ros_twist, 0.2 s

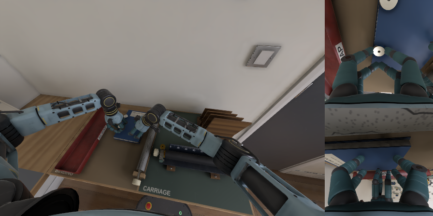R 438 216 45, 6 59 -81, -99 10 0, 60, tips 19 -38 131, 19 38 131, -19 38 131, -19 -38 131. L 429 314 37, -8 -1 -100, 11 -99 0, 18, tips 19 17 130, 19 -17 131, -19 -5 127, -19 6 127. Base. Camera 129 13 587, 67 11 -73, 16 -99 0

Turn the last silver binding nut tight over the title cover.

right_twist: {linear: {x: 0.000, y: 0.000, z: 0.000}, angular: {x: 0.00, y: 0.00, z: 0.00}}
right_gripper: {position: 0.069}
right_thumb: {thumb_x: 0.000, thumb_y: 0.000, thumb_z: 0.000}
right_index: {index_x: 0.000, index_y: 0.000, index_z: 0.000}
right_middle: {middle_x: 0.000, middle_y: 0.000, middle_z: 0.000}
right_ring: {ring_x: 0.000, ring_y: 0.000, ring_z: 0.000}
left_twist: {linear: {x: 0.008, y: 0.032, z: 0.000}, angular: {x: 0.00, y: 0.00, z: -1.82}}
left_gripper: {position: 0.003}
left_thumb: {thumb_x: 0.000, thumb_y: 0.000, thumb_z: 0.000}
left_index: {index_x: 0.000, index_y: 0.000, index_z: 0.005}
left_middle: {middle_x: 0.000, middle_y: -0.005, middle_z: 0.005}
left_ring: {ring_x: 0.000, ring_y: 0.000, ring_z: 0.005}
cmd_vel: {linear: {x: 0.000, y: 0.000}, angular: {z: 0.00}}
